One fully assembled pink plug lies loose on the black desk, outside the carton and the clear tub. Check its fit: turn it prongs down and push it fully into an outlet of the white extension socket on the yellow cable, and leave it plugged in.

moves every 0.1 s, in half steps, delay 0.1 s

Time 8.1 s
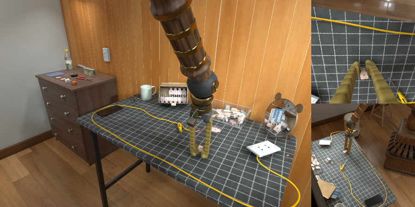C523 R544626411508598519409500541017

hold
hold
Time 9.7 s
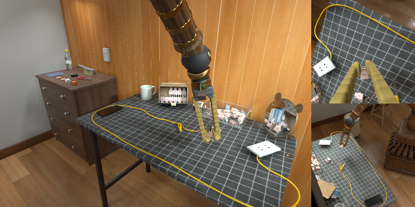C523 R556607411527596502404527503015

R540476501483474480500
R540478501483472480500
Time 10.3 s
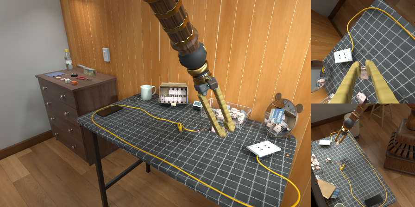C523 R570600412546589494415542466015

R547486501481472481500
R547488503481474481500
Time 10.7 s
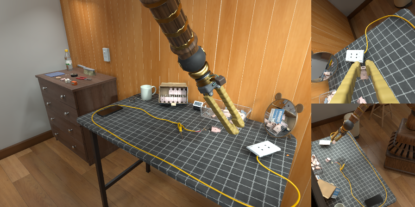C523 R580597412559581493431545444015

R547490503483472480500
R547494501483472480500
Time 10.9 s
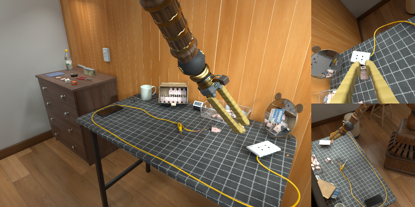C523 R586596413565576494441546434015

R545496502483472480500
R545496502481472481500
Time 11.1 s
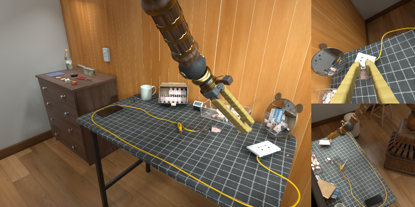C523 R591595413571571496451545425015

R543496502481472481500
R541498503483472482500
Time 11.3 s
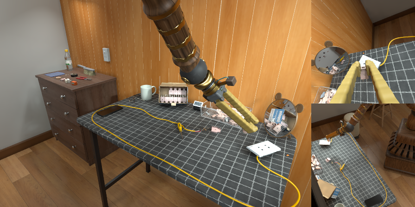C523 R596595413575566499463542417015

R539500504483472482500
R539502504483472480500
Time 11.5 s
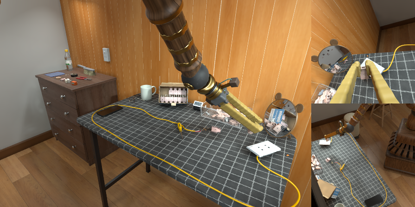C523 R600595413579561503474538411015

R539504502483472480500
R534506501481472481500
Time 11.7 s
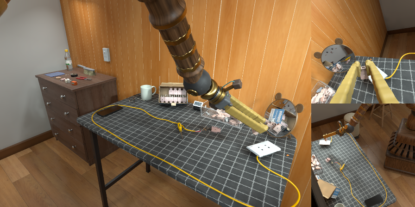C523 R605595414583556508486533407015

R531506504481472481500
R528508503483472482500
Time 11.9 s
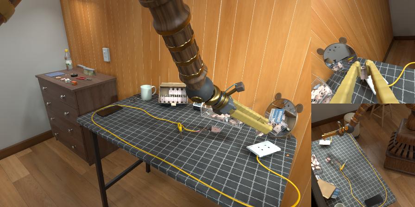C523 R608596414585551513499526404015

R526508502483472482500
R522508503481472481500
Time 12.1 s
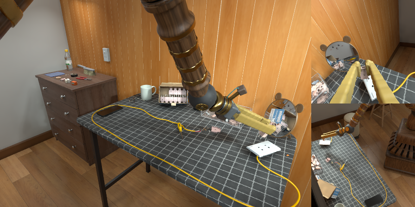C523 R612597414587546518510520403015

R518512502483472480500
R515512501486474484500
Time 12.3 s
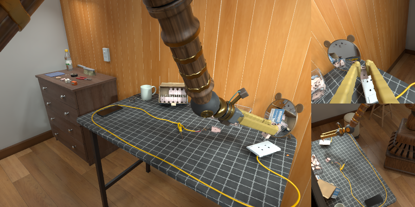C523 R614598415588542524522511403015

R511512501487480487500
R507512502491486492500
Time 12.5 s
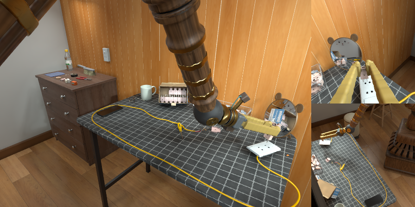C523 R615600415587538530531505405015

R504514501494490496500
R502510499497494497500
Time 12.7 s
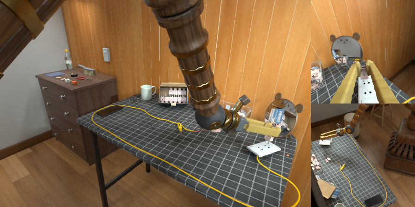C523 R616602415587537534536501407015

hold
hold
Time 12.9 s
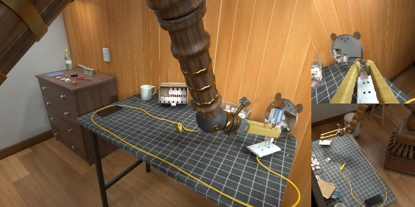C523 R616602415587537534537500407015

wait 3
R502498499
hold
hold
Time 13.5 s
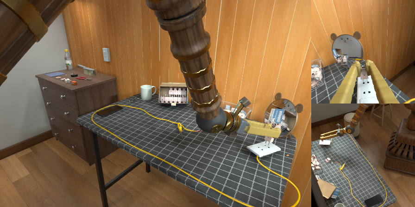C523 R616602415587537534537500407015

hold
R500506500
R502512499498500501500
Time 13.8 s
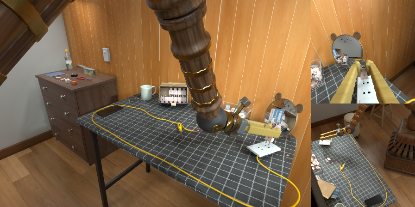C523 R616602415587537534537500407015

R502512499
R499508498
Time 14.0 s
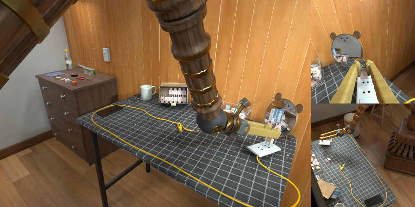C523 R616604415587537534537499407015

R499504498
R500502500
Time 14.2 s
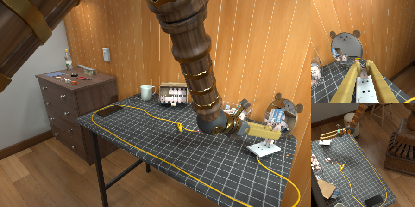C523 R616605415586537534537499407015

R503502501
hold
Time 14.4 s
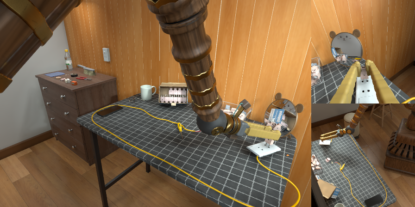C523 R617605415586537534537499407015

R500502500503500495500
R498502501504500492500
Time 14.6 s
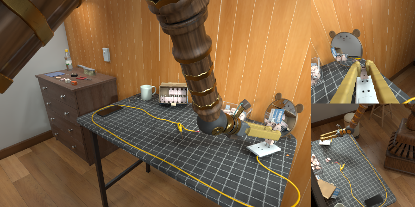C523 R617605415586537534537499407015

hold
hold
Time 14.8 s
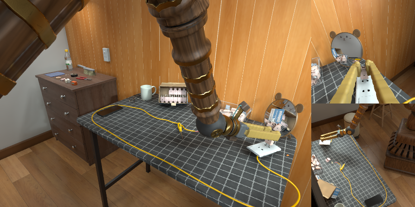C523 R617606415587534534537499407015

hold
R497500497502500493500
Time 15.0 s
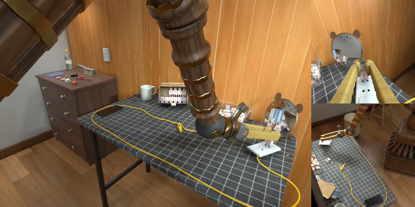C523 R616606415588534534537499407015

R494500496504500488500
R492504496506500485500
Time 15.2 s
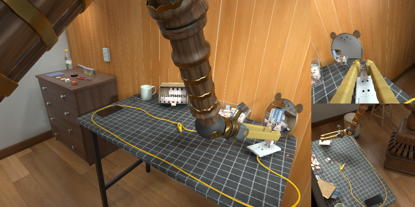C523 R616606415588532535537499407015

R493508498504500488500
R496514499504500492500
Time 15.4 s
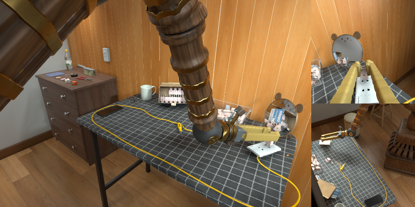C523 R615606414590527535537499407015

R497518499
R500520500
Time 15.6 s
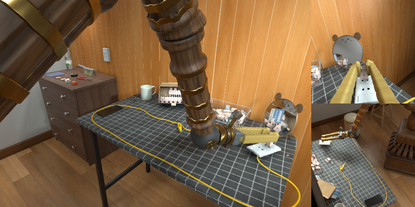C523 R615607414590523536537499407015

R500526500
R500530500
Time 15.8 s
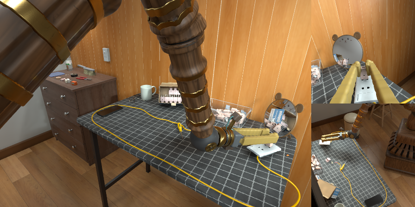C523 R615608414591522536537499407015

R499534498
R499538498
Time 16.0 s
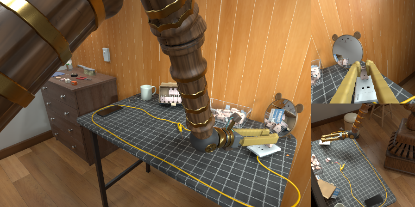C523 R615608414591522536537499407015

R500532500
R500534500
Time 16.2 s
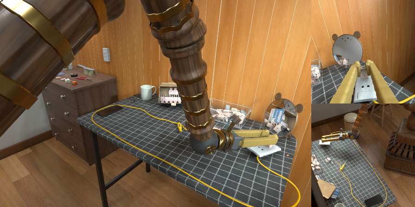C523 R615609414591521536537500407015

R500532500
R500522500
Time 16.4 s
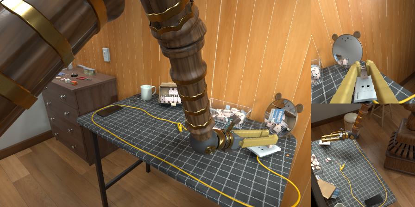C523 R615609414591521536537500407015

R500512500497500503500
R500504500498500501500
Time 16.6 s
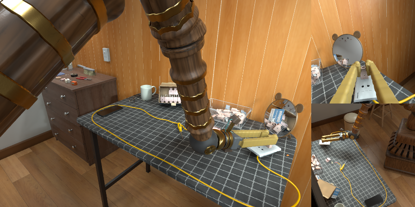C523 R615609414591522536537500407015

R499496498
R500496500500500500500
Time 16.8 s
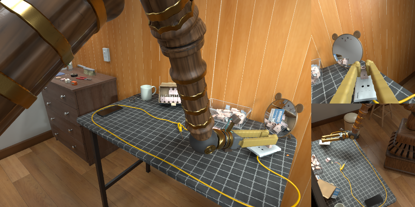C523 R615609414591521536537499407015

R500496500
hold
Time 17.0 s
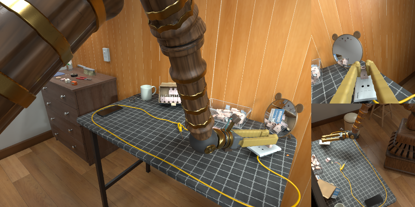C523 R615609414591522536537499407015

hold
R500500500
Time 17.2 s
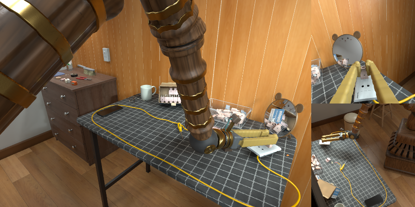C523 R615609414591521536537499407015

R500502500500500500522
hold
hold
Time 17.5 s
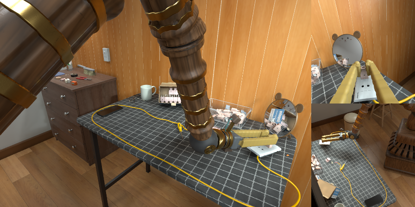C523 R615609414591521536537499407015

hold
hold
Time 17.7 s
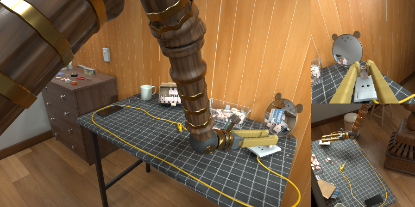C523 R615609414591521536537499407022

hold
R500496500500500500522
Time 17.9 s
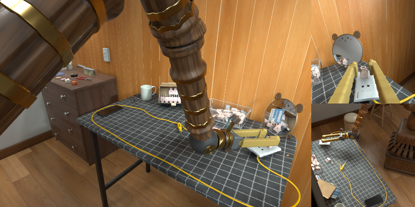C523 R615609414591521536537499407038

R497480499499500503500
R495462497496500508500
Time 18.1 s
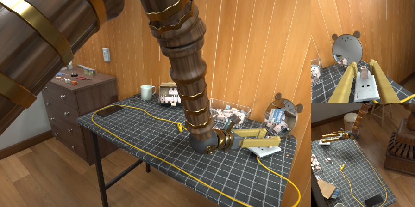C523 R615609414591521536537499407042

R490444497493500517500
R485434492490500527500
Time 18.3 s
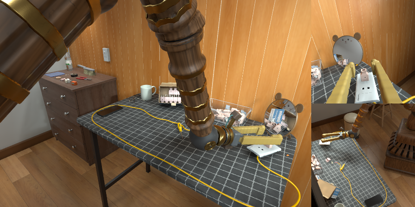C523 R614605414590524535537499407058

R480434490487500532500
R475442489487500532500
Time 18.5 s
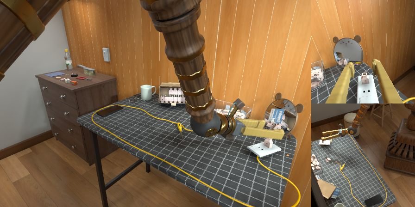C523 R613598413588533534537499407060

R473448490489500529500
R473452490490500527500
